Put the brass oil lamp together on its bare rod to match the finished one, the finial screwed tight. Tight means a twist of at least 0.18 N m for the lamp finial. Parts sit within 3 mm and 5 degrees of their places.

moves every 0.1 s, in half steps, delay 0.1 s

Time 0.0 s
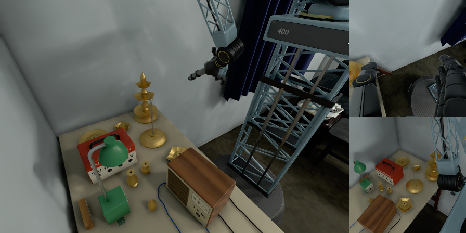C537 R550601474487573567599504515152t500408676i530590678m500590678r470590678e508447424

hold
Ri500503499r500503499
Ri500513494r500513494
Ri500520490r500520490
Ri500528482r500528482
Ri500522485r500522485
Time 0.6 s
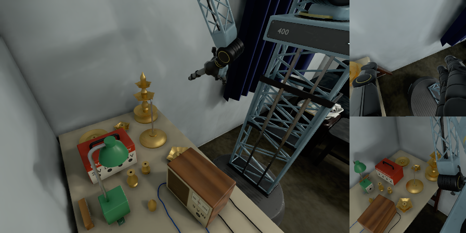C537 R550601474487573567599504515152t500408676i530609669m500590678r470609669e508447424

Ri500515489r500515489
Ri500508494r500508494
hold
hold
R492498494500498500500t500504500m500497500
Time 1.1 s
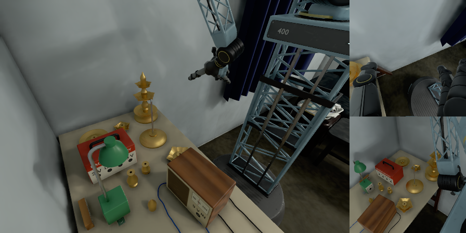C537 R550601474487573567599504515152t500407676i530624657m500590678r470624657e508447424

R478494485500494503500t500507500m500493500
R455488471500490506500t500510500m500490500
R436484458498484507500t500511500m500489500
R419480446497480508500t500510499m500490499
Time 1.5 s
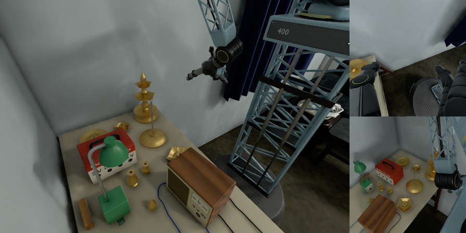C537 R543600470482573566598506520142t500416676i530625657m500581679r470625657e509445421

R410476438497476511500t500508499m500490499
R406476437495472512500t500506499m500490499
R404478438494470514500t500506500m500489500
R404478438491470514500t500507500m500489500
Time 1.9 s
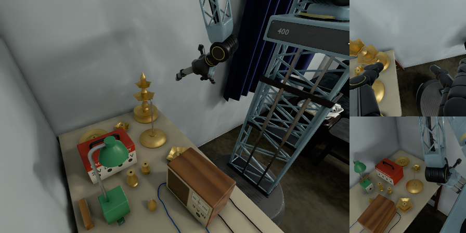C537 R521595456462573557591516539117t500426676i530625657m500567678r470625657e514434412

R406476440488470511500t500508500m500488500
R406476440487472509500t500508500m500488500
R404476438485476508500t500509500m500488500e528454507
R403476437486480505500t500509500m500494500e530452503
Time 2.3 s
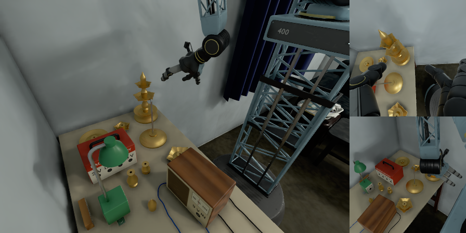C537 R501590443448574543580525554095t500434676i530625657m500553678r470625657e519424411

R400474436484482501500t500509500m500495500e533452498
R397476436487484498500t500509500m500496500e530458495
R396478438490484495500t500509500e525468489
R396486438493484495500t500509500e514482482
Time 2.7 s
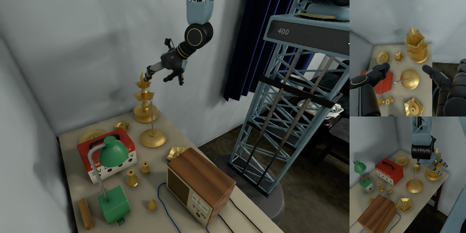C537 R479585429445578530574529561080t500444676i530625657m500547678r470625657e525416409

R393492440496484496500t500502500i500499501m500493500r500499501e504496475
R393506443497480494500t500511499i500496504m500479497r500496504e492514473
R392516449502476496500t500502500i500499500m500501500r500499500
R395530455506472497500t500505500m500501500
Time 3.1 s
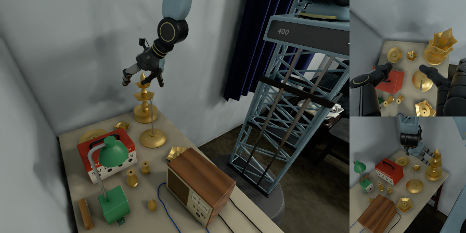C537 R459585418445580522567528569062t500451676i530623658m500536677r470623658e525417404

R399546462509468498500t500499500i500503497m500512501r500504497
R403562469511464501500i500503497m500506501r500503497
R408574478512460505500i500503497r500505496
R414586485514456506500i500503497
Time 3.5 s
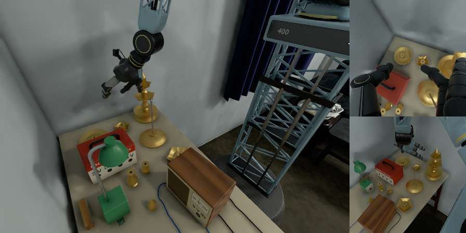C537 R435598410440579513546520586071t500451676i530619662m500546678r470623658e514434401

R417594491515452508500i500503497
R424600496515448511500i500506494e449622559
R431604500516444512500
R442602504516442515500
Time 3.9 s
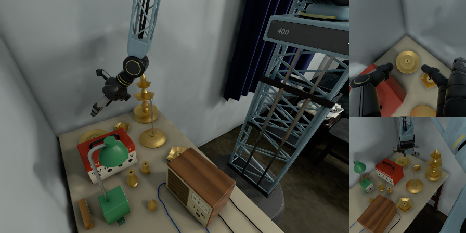C537 R420615408434576502516511598072t500451676i530618663m500546678r470625657e506452407

R453596507516440518500
R464586505512448516500
R474572504507466510500
R484556503503482506500
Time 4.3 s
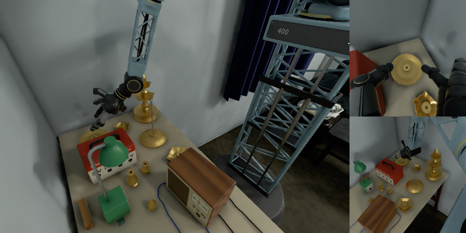C537 R409636409430570483475499597072t500451676i530619662m500546678r470625657e500481425

R494536503
R500520503
hold
R501502499
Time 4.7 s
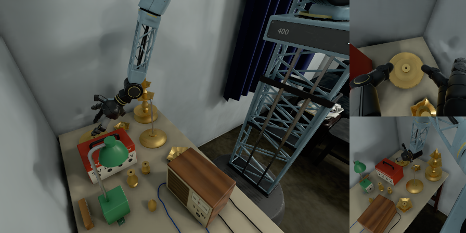C537 R408641409430569481472498596072t500451676i530619662m500546678r470625657e500487427

hold
hold
R488516495500498500500t500503500m500497500e497520497
R477532489500494500500t500507500m500493500
R479552489500490500500t500510500m500490500
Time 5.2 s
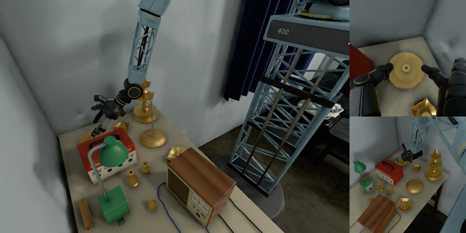C537 R407642409430568481472498596071t500451676i530619662m500546678r470625657e500489427

R486556496501490501500t500512500m500488500
R496554498500492500500t500501500m500498500
R499544499t500505499i500504497m500492498r500496503
R500532500t500502500i500506495m500498500r500499500
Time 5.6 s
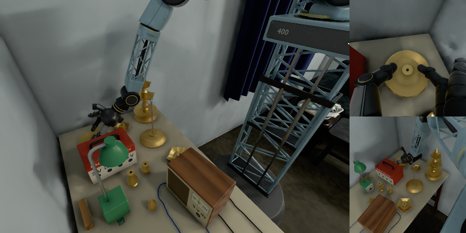C537 R403654407431569476465498594052t500460676i530619662m500536678r470625657e501504431

R501522499t500505500m500495500r500501499
Rt500504500m500496500
Rt500505500m500495500
R500502500t500505500m500495500
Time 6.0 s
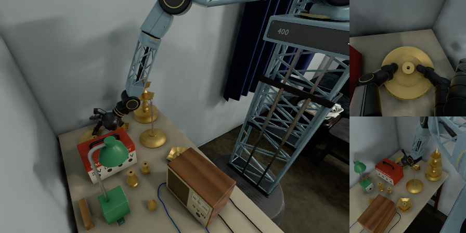C537 R403658407431569476465498594043t500464676i530624657m500530678r470625656e502507431

Rm500496500
Rt500504500m500495500
Rt500504500m500501500
Rt500504500m500501500
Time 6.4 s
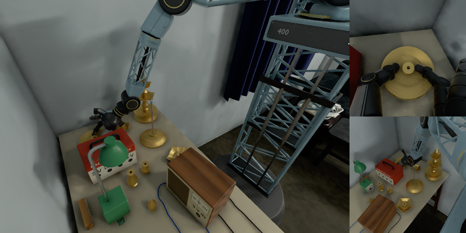C537 R403658407431569476465498594035t500468676i530624657m500527678r470625656e502508431

Rt500505500
hold
Rt500505500
Rt500505500
hold
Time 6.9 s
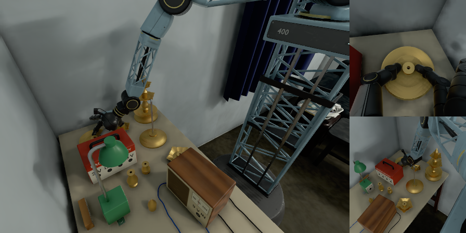C537 R403658407431569476465499594031t500473676i530624657m500528678r470625656e502508431

Rt500505500
Rt500504499i500499500m500492498r500498502
Rt500508497i500496504m500484495r500493506
Rt500512495i500492506m500478493r500493506
Ri500492506m500480493r500493506
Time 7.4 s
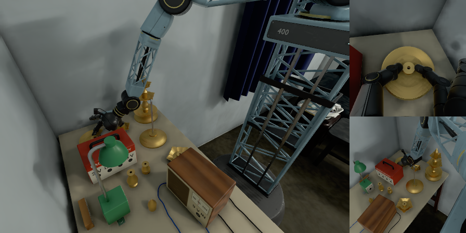C537 R403658407431569476465499594027t500476676i530622659m500526678r470622659e502508431

R501498501t500514495i500492506m500480493r500492506
R500482500i500492506e496482493
R501460499499500501500i500492505r500492506e495460494
R504430496i500492505r500492505
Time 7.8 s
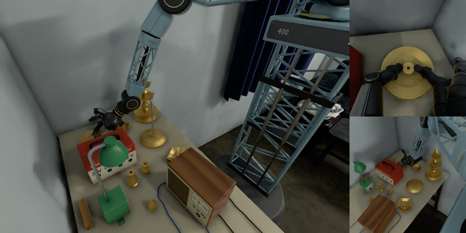C537 R403656407431569476465498594026t500476675i530612667m500526678r470614665e501504430

R513406496500504500500i500492505r500492505
R522390494500510500500i500492505r500492505
R532386488500514500500i500492505r500492505e505372488
R543384485500514500500i500493504r500492505e511370477
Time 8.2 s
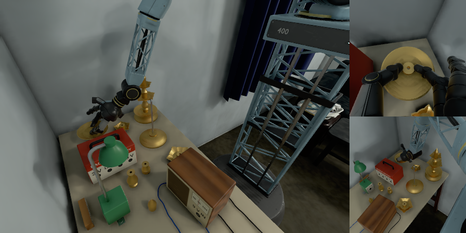C537 R406640407430568478469498595026t500476675i530604672m500526678r470606670e500487428

R553384490500516500500
R565392498500516500500
R579402504500518500500
R591414518500518500500
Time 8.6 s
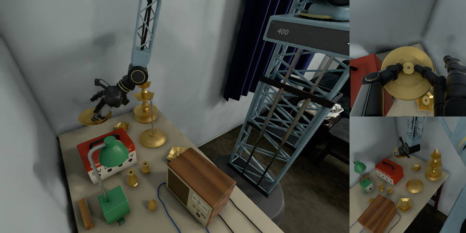C537 R417617405428568486479498598026t500476675i530597676m500526678r470599675e504461421

R598424522500518500500e533406473
R599432524501516499500e534416478
R594434521501514499500e535422482
R578444516500510500500e532436493
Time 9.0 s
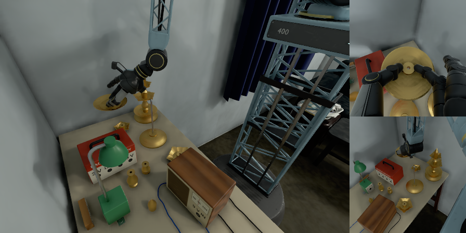C537 R440599410427568496493498600026t500476675i530597676m500526678r470599675e512436416

R560456513e526452499
R538474509
R517486504
R506494500
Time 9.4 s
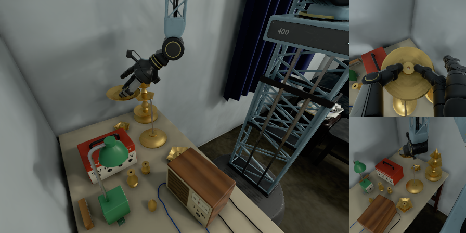C537 R451591412427568498496498600026t500476675i530597676m500526678r470599675e516429416

R503496500
R503498500
hold
hold
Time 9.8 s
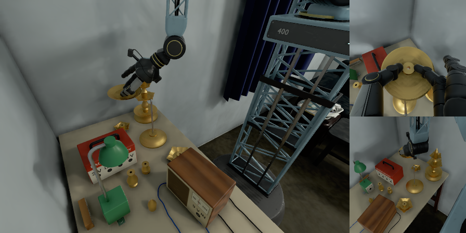C537 R451591412427568498496498600026t500476675i530597676m500526678r470599675e516429416

hold
R520500501
R540500502
R556502503
R566504502
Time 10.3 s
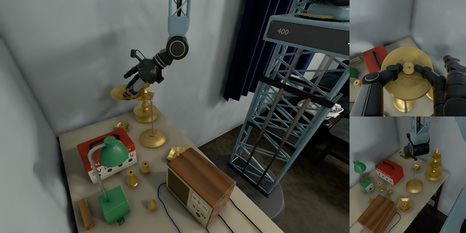C537 R455591412427568498496498600026t500476675i530597676m500526678r470599675e516429416

R572506503
R572506503
R569508502
R561508502
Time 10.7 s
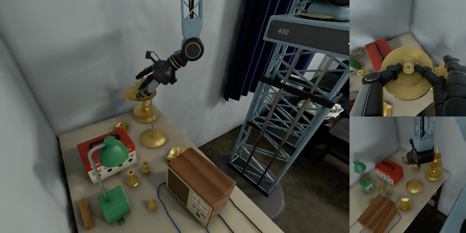C537 R469592413427568498496498600026t500476675i530597676m500526678r470599675e516430417

R545510502
R528512502
R514512501
R506508500
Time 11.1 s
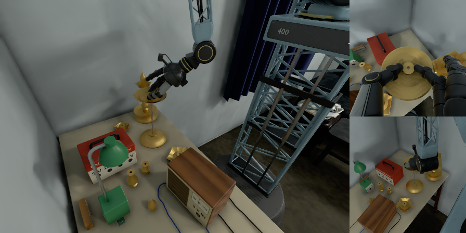C537 R480595413427568498496498600026t500476675i530597676m500526678r470599675e513434417

R500508500
R500508500
R500510500
R503508500
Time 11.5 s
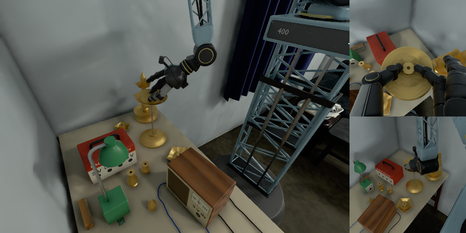C537 R480597413427568498496498600026t500476675i530597676m500526678r470599675e512436418

R503504500
hold
hold
hold
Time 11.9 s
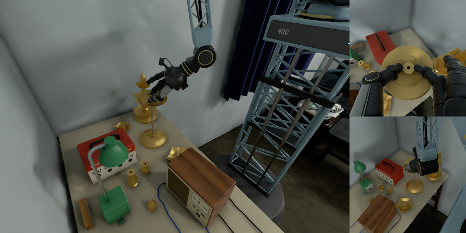C537 R480598413427568498496498600026t500476675i530597676m500526678r470599675e512437418

R503520500e489522491
R503542500
R501562499
R503570500
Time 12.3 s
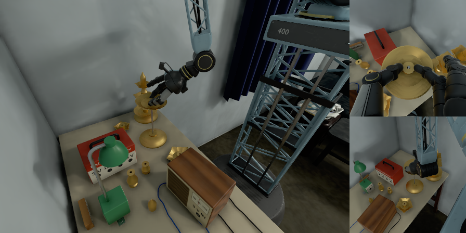C537 R480606413427568498496498600026t500477675i530597676m500526678r470599675e508445417

R503572500
R503572500
R503574500
R503574500
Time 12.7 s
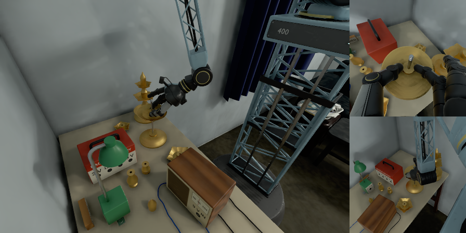C537 R480622413427568498496498600026t500477675i530597676m500526678r470599675e503462417

R503572500e485576492
R503572500
R503572500
R503570500
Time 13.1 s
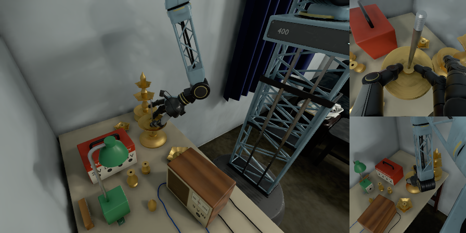C537 R480637413427568498496498600026t500477675i530597676m500526678r470599675e500479417

R503560500
R503550500
R503534500
R503522500
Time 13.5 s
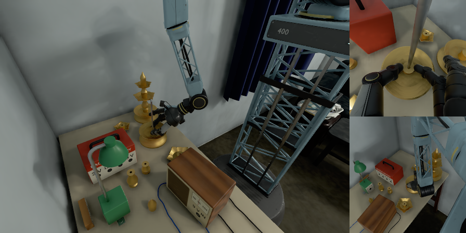C537 R480648413427568498496498600026t500477675i530597676m500526678r470599675e500488417

R503510500
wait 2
Rt500509497m500485495
Rt500503499m500495499
R503500500t500499500m500501500
R503498500
Rt500499500m500501500
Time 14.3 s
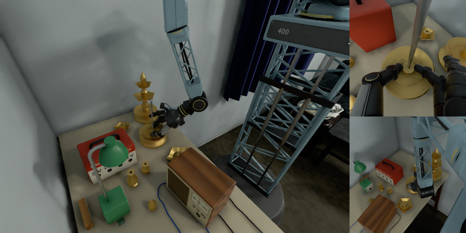C537 R480649413427568498496498600028t500475676i530597676m500527678r470599675e500491417

R500498500t500499500
Rt500497500m500503500
Rt500496500
hold
R500496500t500497500i500513492m500501500r500513492
